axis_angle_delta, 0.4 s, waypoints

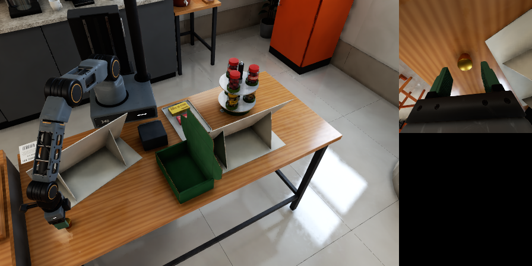R 586 -243 867, -1 0 -100, -100 -4 1, 60. Base. Camera 1209 111 1864, -66 19 -73, 27 96 0

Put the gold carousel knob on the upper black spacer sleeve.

position: 0.1 -0.1 -3.8; rotation: -0.32 0.72 -0.61 0.2
base: 0.0 0.0 0.0
